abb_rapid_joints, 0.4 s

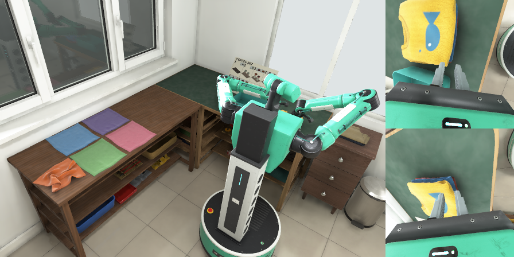R joints 126 24 -124 127 -102 55 17, 500 -59 872, 42 11 -90, -91 7 -41, 22. L joints 90 40 -86 129 69 -82 -4, 497 83 870, 39 -18 -90, -91 5 -40, 22. Torso joints 480. Base. Camera -1239 -369 1963, 67 45 -60, 59 -80 5
T_ROB_R: MoveAbsJ [125.9,24.3,-123.8,127.1,-101.6,54.8,17.2], vmax, fine, tool0;
T_ROB_R: g_MoveTo 22.3;
T_ROB_L: MoveAbsJ [89.9,39.6,-86.3,129.4,69.0,-82.1,-4.3], vmax, fine, tool0;
T_ROB_L: g_MoveTo 22.2;
Set_torso [480.4];
Set_base [0.0,0.0,0.0];

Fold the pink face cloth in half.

T_ROB_R: MoveAbsJ [128.7,27.1,-120.9,122.1,-82.5,57.8,1.1], vmax, fine, tool0;
T_ROB_L: MoveAbsJ [93.7,39.4,-82.7,124.2,83.3,-86.7,-9.3], vmax, fine, tool0;
Set_torso [479.4];
